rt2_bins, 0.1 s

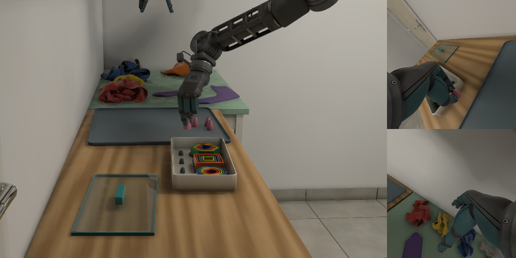R 432 -299 349, 1 1 -100, 100 0 1, 96, tips 15 -12 123, 21 106 124, 4 106 125, -13 107 122. L 373 442 83, 0 -1 -100, -46 -89 1, 6, tips 15 -29 124, 16 -56 126, 7 -44 65, -10 -42 57. Base. Camera 508 1805 447, -11 -96 -27, -99 11 2

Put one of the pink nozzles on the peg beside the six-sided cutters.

0 128 128 128 128 128 128 0 128 128 128 128 128 128 128 128 128 128 128 128 133 144 127 128 128 136 255 128 128 128 128 128 128 128 128 128 128 128 128 128 128 128
